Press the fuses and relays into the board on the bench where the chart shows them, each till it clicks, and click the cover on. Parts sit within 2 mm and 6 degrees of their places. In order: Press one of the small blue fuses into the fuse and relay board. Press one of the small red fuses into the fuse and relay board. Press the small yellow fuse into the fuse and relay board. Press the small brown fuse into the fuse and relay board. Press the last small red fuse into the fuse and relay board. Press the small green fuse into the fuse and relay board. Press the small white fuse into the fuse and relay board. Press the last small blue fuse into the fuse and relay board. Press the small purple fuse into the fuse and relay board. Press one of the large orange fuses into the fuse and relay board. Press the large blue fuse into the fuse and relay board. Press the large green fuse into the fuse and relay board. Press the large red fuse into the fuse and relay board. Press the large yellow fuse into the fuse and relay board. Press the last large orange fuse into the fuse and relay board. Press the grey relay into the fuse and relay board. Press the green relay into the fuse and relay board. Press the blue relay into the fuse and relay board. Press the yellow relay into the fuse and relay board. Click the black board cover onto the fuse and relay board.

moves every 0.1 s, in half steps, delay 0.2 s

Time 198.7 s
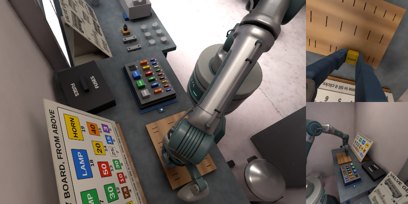C561 R524654276499600499538499408027e573551349

R489432539
R477450567
R468474592
R464490605
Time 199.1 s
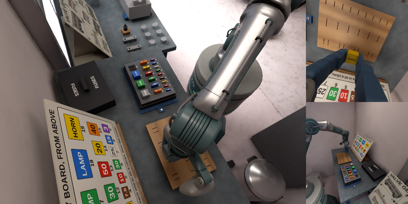C561 R522642281499600499538499408027e575546357

R463496607
R462498605
R462498605
R463496607
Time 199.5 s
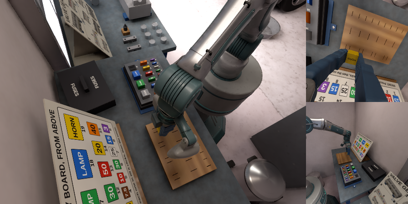C561 R514640303500600498538499408027e576541369

R463496607
R463496607
R464498605
R462498605
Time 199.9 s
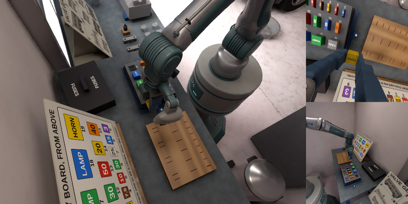C561 R506640325499600498538499408027e576538379

R462498605
R461496607
R464498605
R466500593
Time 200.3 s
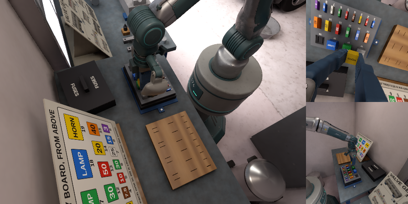C561 R497640347499600498538499408027e576537386

R471502578
R479510559
R486518542
R493522525
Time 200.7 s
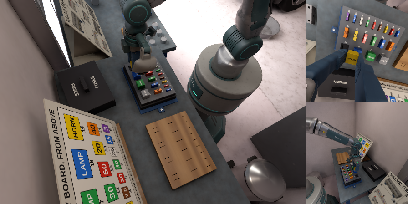C561 R490641366499600499538499408027e573537390

R498520512
R499514504
R502510500
R502506500
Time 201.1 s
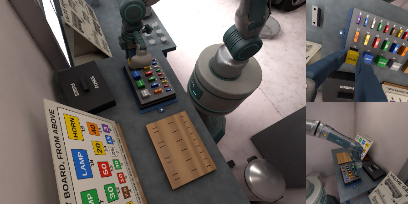C561 R488646370499600499538500408027e571538391

R502504500
R502500500
hold
hold
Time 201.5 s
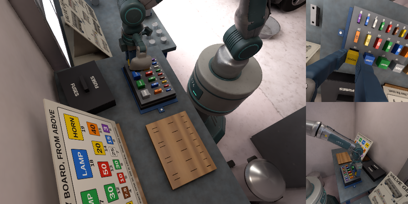C561 R488647370499600500538500408027e570538391

hold
hold
R502498498
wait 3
R502504500
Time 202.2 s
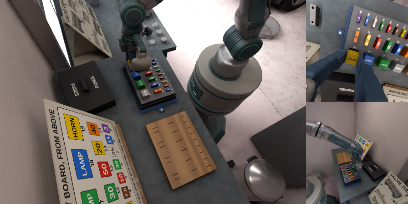C561 R488647370499600500538500408027e571538391

R502510498
R502512498
R502510500500500502500
R502510500
R502512500
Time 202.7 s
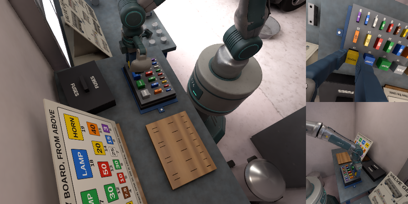C561 R488650370499600500538500408027e569539390

R502516500
R502518500
R502522500
R502526500
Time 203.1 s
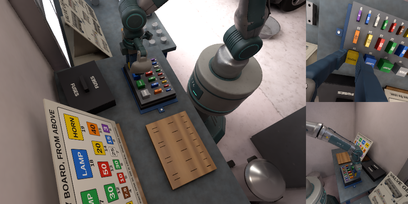C561 R488651370498600500538501408027e569539390

hold
hold
R504510501
R504502501498500498510
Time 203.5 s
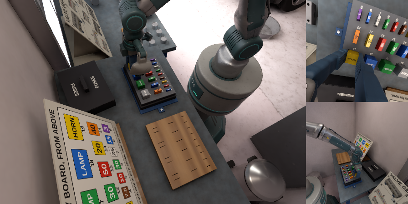C561 R488652370498600500538501408027e568539390

R504500501498500500507
R504498499
hold
hold
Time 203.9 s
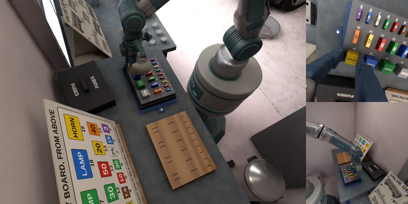C561 R488653370498600499538500408034e569539390

R502492500
R502488498
R502484498
R502482500500498500500
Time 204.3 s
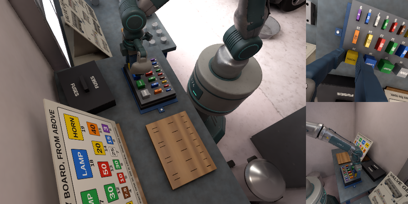C561 R489651370498600499538500408034e569539390

R502476500500490500500
R502472500500480500494
R502468498500472500500
R502468500500466500500
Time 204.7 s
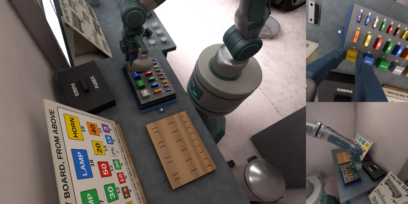C561 R489647370498600499545500411034e571538391

R502466500500462500500
R502466500500462500500
R500466498502462500500
R502466498502462498500
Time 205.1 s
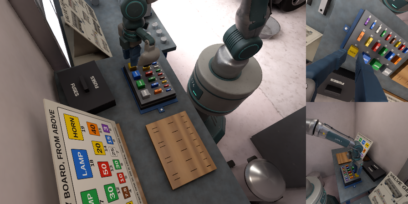C561 R489639370498600499570500428028e574537391

R502466498500462498500
R502466500500462500500
R504466501500462500500
R506466499500462500500
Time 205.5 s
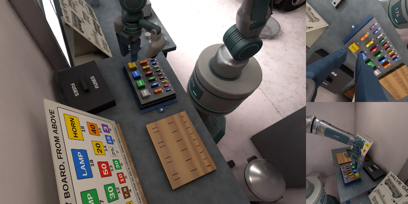C561 R489632369499600499587501451028e576537392

R515476495500462500500
R524484492500462500500
R532490492500462500500
R534494492500462500500
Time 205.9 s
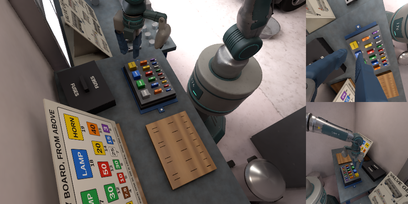C561 R491628368499600499597501475028e579535392

R532496492500462500500
R532496490500462500500
R532498490500462500500
R532498492500462500500
